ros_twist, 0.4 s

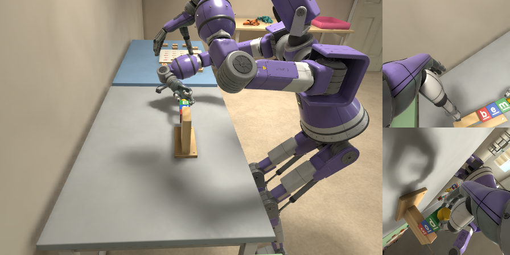R 511 -118 111, 0 100 0, -91 0 -41, 29, tips 14 25 124, 24 69 125, 6 69 125, -10 43 55. L 555 23 381, 0 0 -100, -100 0 0, 96, tips 15 12 123, 21 -106 124, 4 -106 125, -13 -107 122. Base. Camera 566 954 655, -7 -84 -53, -100 6 4

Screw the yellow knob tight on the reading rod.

right_twist: {linear: {x: 0.000, y: 0.000, z: 0.000}, angular: {x: -0.01, y: -0.05, z: 0.00}}
right_gripper: {position: 0.036}
right_thumb: {thumb_x: 0.002, thumb_y: -0.009, thumb_z: 0.000}
right_index: {index_x: 0.002, index_y: 0.004, index_z: 0.000}
right_middle: {middle_x: 0.000, middle_y: 0.004, middle_z: 0.000}
right_ring: {ring_x: 0.000, ring_y: -0.004, ring_z: 0.020}
left_twist: {linear: {x: 0.000, y: 0.000, z: 0.000}, angular: {x: 0.00, y: 0.00, z: 0.00}}
left_gripper: {position: 0.096}
left_thumb: {thumb_x: 0.000, thumb_y: 0.000, thumb_z: 0.000}
left_index: {index_x: 0.000, index_y: 0.000, index_z: 0.000}
left_middle: {middle_x: 0.000, middle_y: 0.000, middle_z: 0.000}
left_ring: {ring_x: 0.000, ring_y: 0.000, ring_z: 0.000}
cmd_vel: {linear: {x: 0.000, y: 0.000}, angular: {z: 0.000}}
